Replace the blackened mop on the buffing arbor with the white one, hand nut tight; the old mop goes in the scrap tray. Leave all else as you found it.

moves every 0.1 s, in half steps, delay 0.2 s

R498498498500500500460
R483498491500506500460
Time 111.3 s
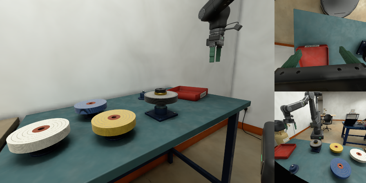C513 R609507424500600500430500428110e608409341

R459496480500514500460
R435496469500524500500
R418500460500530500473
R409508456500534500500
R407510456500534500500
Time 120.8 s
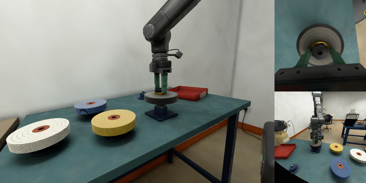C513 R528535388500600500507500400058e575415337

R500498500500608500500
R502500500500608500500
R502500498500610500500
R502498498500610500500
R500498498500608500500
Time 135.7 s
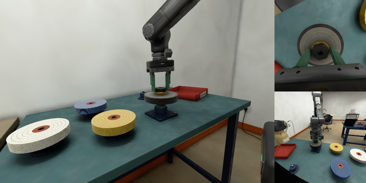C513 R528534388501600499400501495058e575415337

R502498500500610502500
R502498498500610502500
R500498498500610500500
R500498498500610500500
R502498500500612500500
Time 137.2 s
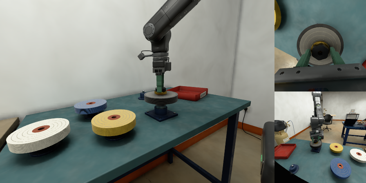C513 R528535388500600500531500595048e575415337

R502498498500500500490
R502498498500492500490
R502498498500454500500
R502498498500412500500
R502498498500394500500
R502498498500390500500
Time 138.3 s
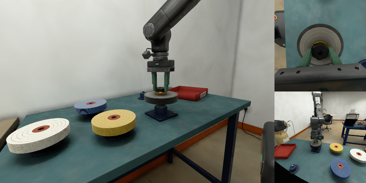C513 R528534388500600500414500550048e575415337

R502498498500390500500
R502498498500390500500
R502498498500390500500
R502498498500390500500
R502498498500390500500
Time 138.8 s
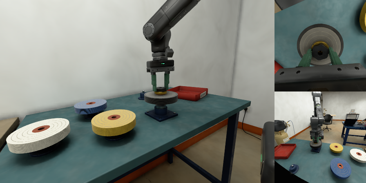C513 R528534388500600500412500452048e575415337

R502498498500388500500
R502498498500388500500
R502498498500390500500
R502498498500390500500
R502498498500390500500
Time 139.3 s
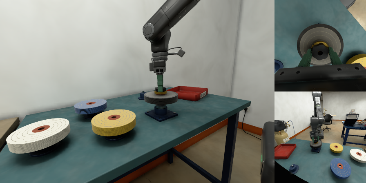C513 R528534388500600500497500400048e575415337

R500498498500390500500
R500500498500390500500
R500500498500388500500
R502500498500388500500
R502500498500390500500
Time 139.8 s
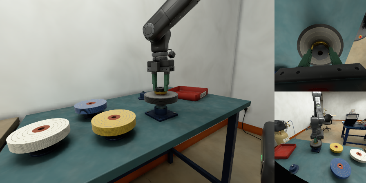C513 R528534388500600500584500446048e575415337

R502500498500390500500
R502500498500390500500
R502500498500390500500
R502500498500396500514
R502500498500434500510
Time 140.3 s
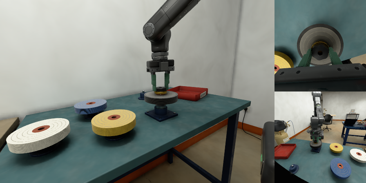C513 R528534388500600501590500544048e575415337

hold
hold
hold
hold
hold
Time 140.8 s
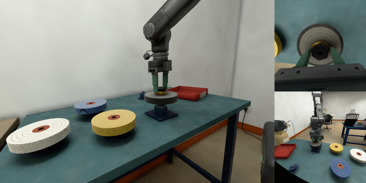C513 R528534388500600500573500568058e575415337

hold
R500498498500546500500
R500498498500590500500
R502498500500608500500
R502498500500610500500
R502498498500610500500
R500500498500610500500
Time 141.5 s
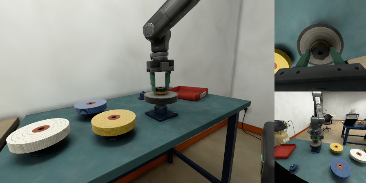C513 R528534388500600500599500511058e575415337

R502500498500610500500
R502498500500610500500
R502498500502610500500
R500498498502610500500
R500500498500608500500
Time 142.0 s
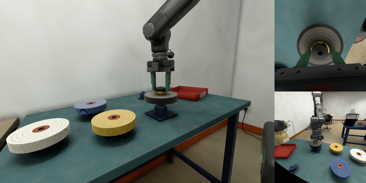C513 R528534388500600500561500421058e575415337

R502500498500608500500
R502498498500610500500
R502498498500610500500
R502498500500610500500
R502500500500610500500
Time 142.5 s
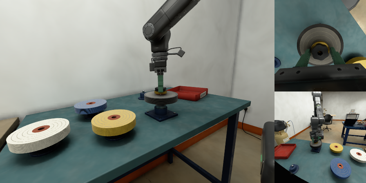C513 R528534388501600500464500407058e575415337

R500500498500610502500
R500498498500610502500
R502498498500610500500
R502498498500610500500
R502500498500610500500
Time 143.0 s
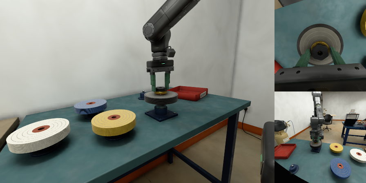C513 R528534388500600500402500483058e575415337

R502498500500610500500
R500498500500608500500
R500498498500608500500
R502500498500610500500
R502500498500610500500
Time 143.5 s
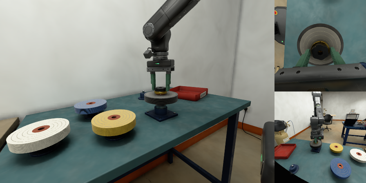C513 R527534388500600499434500575058e575415337

R502500498500610500500
R500498498502602500500
R500498500502564500500
R502498500500524500500
hold
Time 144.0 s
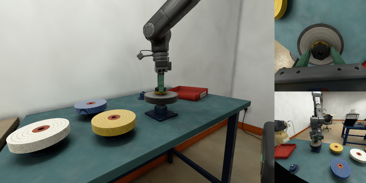C513 R527534388500600500524500597058e575415337

R502498498500500500460
R500498498500498500460
R500500498500498500460
hold
hold
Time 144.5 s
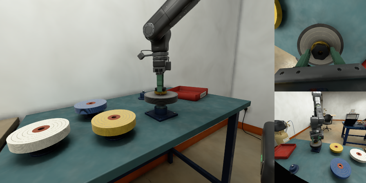C513 R527534388500600500528500596058e575415337

R502498498500500500490
R502498498500494500490
R502498498500456500490
R502498498500416500500
R502498498500398500500
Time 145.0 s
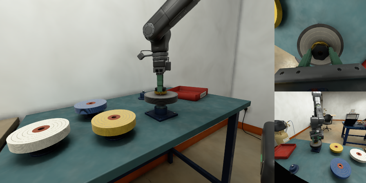C513 R527534388500600500515500599048e575415337

R502498498500396500500
R502498498500394500500
R502498498500394500500
R502498498500394500500
R502498498500394500500
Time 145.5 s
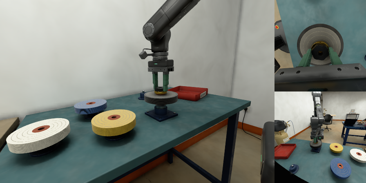C513 R527534388500600500427500568048e575415337

R502498498500394500500
R502498498500394500500
R502498498500394500500
R502498500500394500500
R502498500500394500500
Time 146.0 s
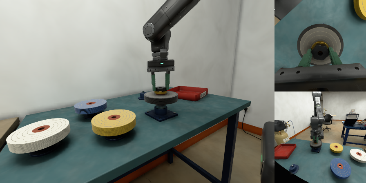C513 R528534388500600500403500476048e575415337

R502498500500394500500
R502498498500396500500
R500498498500396500500
R500498498500394500500
R500496498500394500500
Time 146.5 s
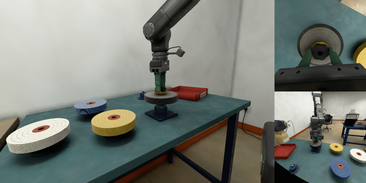C513 R528534388500600500466500406048e575415337

R500496498500394500500
R500496498500394500500
R500494498500394500500
R500494498500394500500
R500494498500394500500
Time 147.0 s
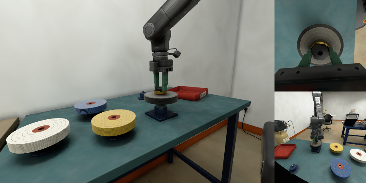C513 R528534388500600500560500420048e576415337

R500492498500394500500
R502494498500394500500
R502496498500402500500
R502496500500438500500
hold
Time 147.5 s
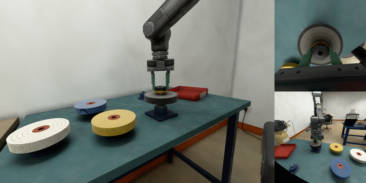C513 R528533388500600500600500504048e576414337

hold
hold
R502482498
R496468499500498500500
R471466503500490500500
R440476507500482500500
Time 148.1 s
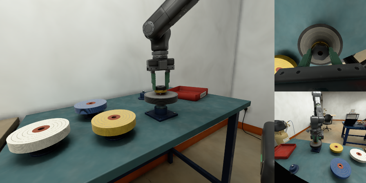C513 R527531388500600500599500514048e577414336

R417494511500476500500
R404508512500472502500
R404522512500472502500
R408534513502474500500
R417550511502476500500
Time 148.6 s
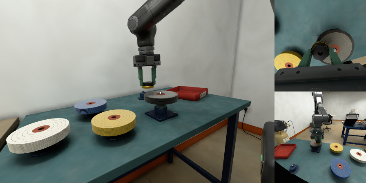C513 R508529391500600500594500533048e564421340

R425564508500478502500
R442578507500482502500
R460586507500488502500
R479582504502492502500
R492570500
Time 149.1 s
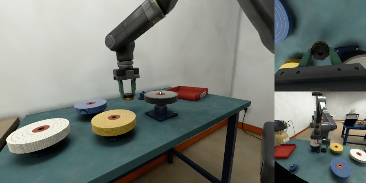C513 R488546394501600500586500551048e545436346

R500550498
R502534500500500500516
R502516500
hold
hold
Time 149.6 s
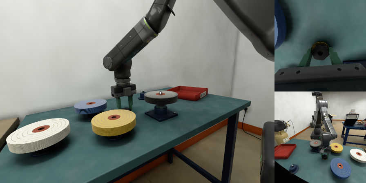C513 R485561394500600500584500554049e540442349

hold
hold
R504470501502498498500
R504444501509496498500
R508438500518490493500
R515446497525486486500
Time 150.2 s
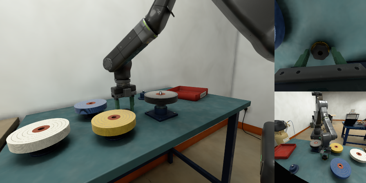C513 R485557394501600502584498554064e542439347

R522452494530484483500
R525452488531482486500
R530454483531482486500
R536456480529484485500
R539462477530484483500
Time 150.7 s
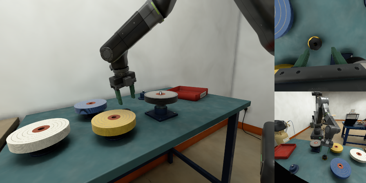C513 R490544392510596527574474562064e547431336

R542464473532482484500
R544466470531482486500
R547468468529484485500
R549472469529484485500
R549474467530482483500
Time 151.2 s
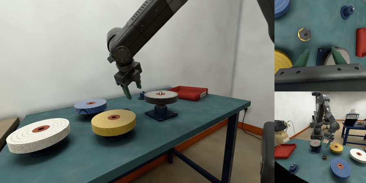C513 R501534385517582555558447562064e553424325

R550476465529482485500
R550480465531484486500
R550484465531484486500
R546488464529484485500
R545492466530484483500
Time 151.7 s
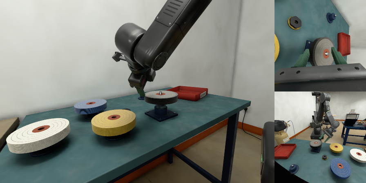C513 R513528376516560578540424551064e558420316

R542496469530484483500
R538498471529484485500
R534502472529484485500
R531506475529484485500
R526510481529482485500
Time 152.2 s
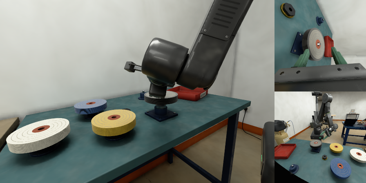C513 R524526367509534593521408532064e552424308

R519514483531482486500
R514520488529484485500
R507528493525486486500
R504536501520490490500
R502546513511494494500
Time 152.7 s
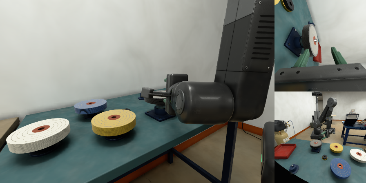C513 R529530362496507600504400507064e536438302

R501550529
R499536547
R499520561
R500508565
R499502561
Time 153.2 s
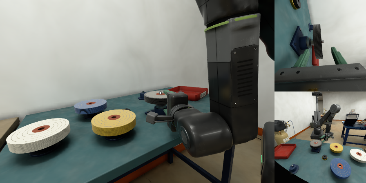C513 R528541369493500600500400500064e524451314

R499500536
hold
hold
R502498498500500500460
R504498501500500500460
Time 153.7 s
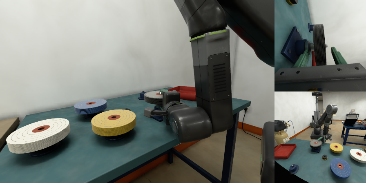C513 R528542379493500600500400500064e525452325

R502498500500500500460
hold
R502500500500500502460
R504500501500500502474
hold
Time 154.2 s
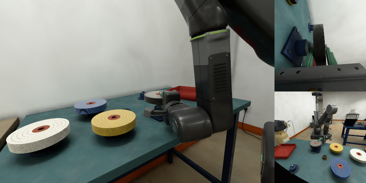C513 R528542379493500600500400500026e525452325

hold
hold
hold
R502476500
R502454500
R504440501
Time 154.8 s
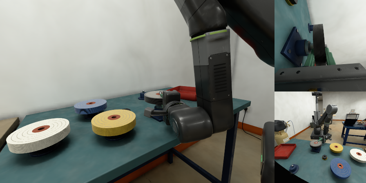C513 R528540379493500600500400500026e526450325

R507440503502502500500
R520446524497512504500
R535456550493522507500
R548468568490528508500
R555478574490532510500
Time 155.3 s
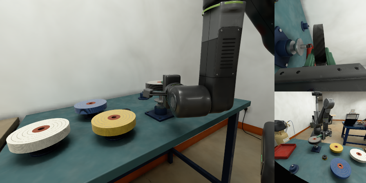C513 R532526384501504600503400504026e540434327

R557484574490534512500
R555488574488534512500
R556492572488532510500
R556492572488532510500
R556494572488534510500
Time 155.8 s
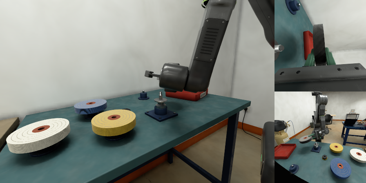C513 R546522404530517594515402512026e554427339

R554496571488534512500
R554498571488532512500
R554496569488532510500
R552498569488534510500
R550500569488534510500
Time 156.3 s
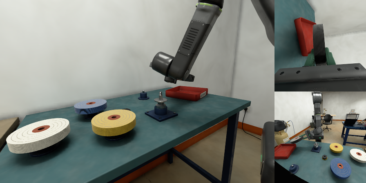C513 R561522424555532577530406518026e563425350

R550500569488532510500
R550500567488532510500
R550502567488534510500
R550504569488534510500
R548506568488532510500
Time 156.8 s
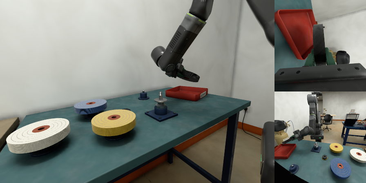C513 R574522443572546552545412517026e568428362

R548506566488532510500
R547508564488532510500
R545512564488532510500
R538520556490528508500
R530524544493522505500
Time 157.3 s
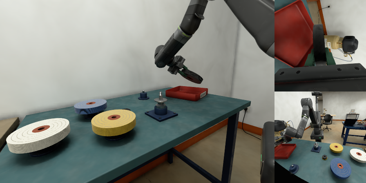C513 R587525461578559522558419512026e572439380

R518516522498512502500
hold
hold
R498496498
R500502500
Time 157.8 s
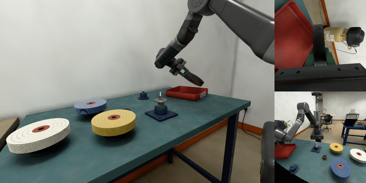C513 R592529467578562511561421508026e573446387

R500520498
R501540496
R498550498
R498550498
R501540496498500500500
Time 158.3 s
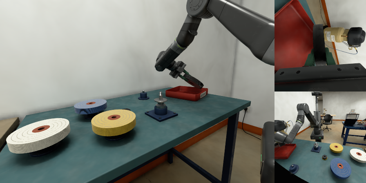C513 R591536468578561512561421508026e571450389

R501526496498500500540
R500512498500500500540
R500502498502500500540
R500498498500500500540
R501498496500500500540
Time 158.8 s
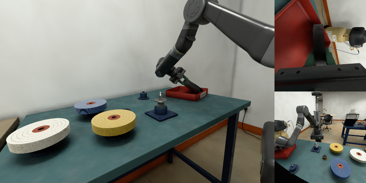C513 R591543468578562511561421508041e570453392

R500498498500500500540
R500498498500500500540
R500498498500500500529
hold
hold
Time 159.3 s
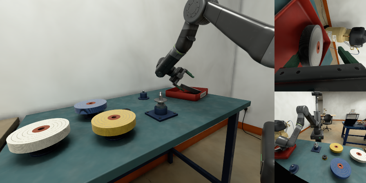C513 R592544468578561511561421509110e570454392

R498500498
R489510496
R479522494
R471524492
R469518494
R465510493
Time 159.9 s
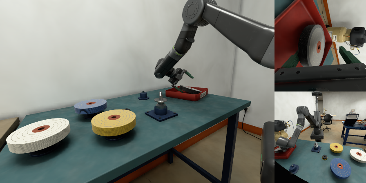C513 R589547467578561511561421509110e568456392

R465506491
R477500494
hold
hold
hold
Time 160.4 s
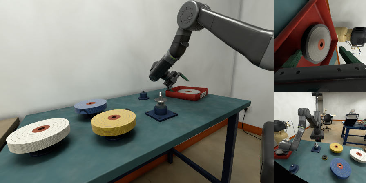C513 R581549466578561511561421509110e564459392

R498466498
R491432492502498500462
R475424473504488499500
R456438451506478499500
R439458435509470498500
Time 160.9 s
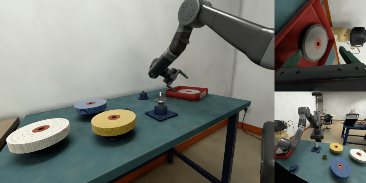C513 R579540465578561513561421509110e564451387

R433472426509466498500
R431482422509464498500
R431484422511464498500
R429486421511464498500
R429488423509464498500
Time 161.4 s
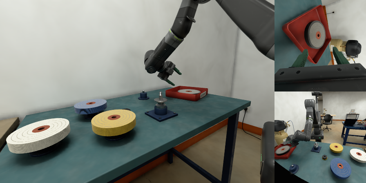C513 R563531447571558540554419520072e560436366

R429488423509464498500
R429490421511464498500
R429490421511464498500
R428490421509464498500
R428492421509464498500
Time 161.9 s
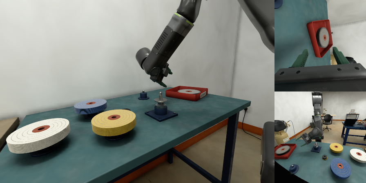C513 R543529426554550568544415529072e555429348

R428492421511462498500
R428492421511462498500
R428492421509464498500
R426492421509464498500
R426492419511464498500
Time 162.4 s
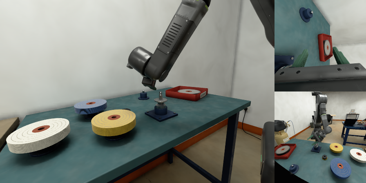C513 R522526405528542586530411534072e552426332

R426494419511464498500
R426494419509462498500
R426494419509462498500
R426494417511464498500
R424496416511464498500
